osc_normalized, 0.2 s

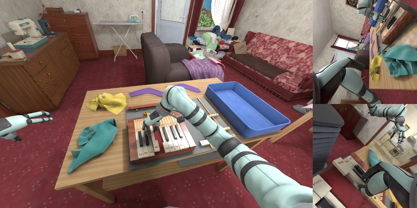R 455 -72 99, -4 -3 -100, -7 100 -3, 8, tips 13 29 104, 18 49 105, 3 49 104. L 467 327 214, 49 10 -87, -58 78 -24, 81, tips 13 10 103, 18 -89 104, 3 -90 105. Base. Head -12 33. Camera 173 -17 547, 71 -17 -69, -20 -98 4

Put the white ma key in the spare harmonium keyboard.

[0.003, 0.001, -0.016, 0.007, 0.043, 0.028, 1.00, 0.000, 0.000, 0.000, 0.000, 0.000, 0.000, 0.000, 0.000, 0.000, 0.000, 0.000, 0.000, 0.000, 0.000, 0.000, -1.00, 0.000, 0.000, 0.000, 0.000, 0.000, 0.000, 0.000, 0.000, 0.000, 0.000, 0.000, 0.000, 0.000, 0.000]
